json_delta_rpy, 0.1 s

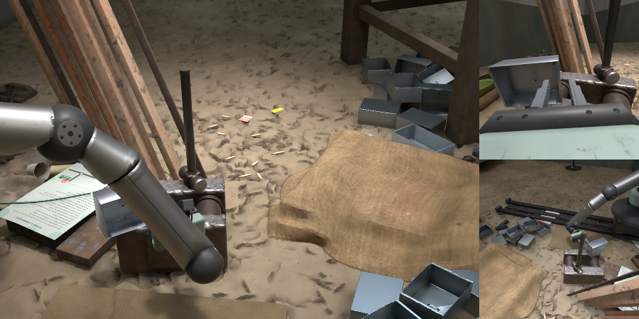R 487 -345 180, 73 69 0, 69 -73 0, 33. Base. Camera -538 -801 951, 83 22 -51, 24 -97 -2

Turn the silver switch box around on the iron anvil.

{"arm": {"position": {"x": 5.9, "y": 4.8, "z": 0.5}}}
